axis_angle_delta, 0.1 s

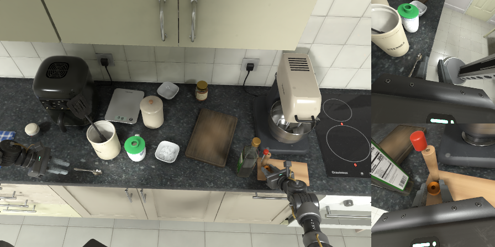R 695 -463 43, 67 43 -61, 54 -84 0, 30. L 443 356 186, 19 -72 -67, -97 -26 0, 24. Base. Camera 90 -196 1223, 54 11 -84, 22 -98 2

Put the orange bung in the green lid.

right position: -0.8 0.0 1.5; gripper: 0.0
left position: 0.0 0.0 0.0
base: 0.0 0.0 0.0
